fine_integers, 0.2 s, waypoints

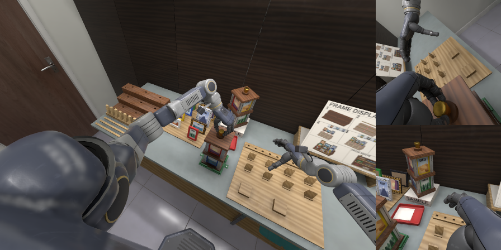R 584 -118 287, -1 58 -81, 100 2 0, 96, tips 15 -31 112, 21 124 112, 4 125 113, -13 125 109, -29 120 90. L 584 125 304, 0 1 -100, 0 100 1, 22, tips 16 -29 124, 24 -65 125, 6 -66 125, -10 -42 58, -22 -41 53. Base. Head 30 48. Camera 102 38 873, 57 33 -75, 50 -87 0
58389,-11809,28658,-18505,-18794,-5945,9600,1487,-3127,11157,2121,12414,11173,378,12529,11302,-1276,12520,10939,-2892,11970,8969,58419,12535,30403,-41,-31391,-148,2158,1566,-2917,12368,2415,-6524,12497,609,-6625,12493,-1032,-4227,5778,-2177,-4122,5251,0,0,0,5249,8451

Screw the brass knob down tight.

58386,-11797,28658,-18508,-18799,-5931,9600,1487,-3108,11137,2126,12430,11141,382,12485,11225,-1272,12522,10941,-2914,12123,8874,58482,12611,30371,-5712,-30892,-78,658,1521,-4285,11981,2265,-5626,12250,598,-5688,12204,-1033,-4281,5715,-2154,-4172,5191,2,6,1,5247,8451
